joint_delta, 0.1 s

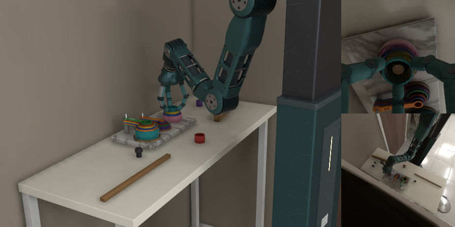R joints 11 15 114 -15 -91 -161, 479 -107 75, 0 0 -100, -82 58 0, 41, tips 0 -29 152, 25 14 152, -25 14 152. Torso joints 657. Base. Camera -588 1151 590, 62 -72 -31, -77 -64 -3

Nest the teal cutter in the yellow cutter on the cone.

R500500500500501500486t500500500i500499500m500499500
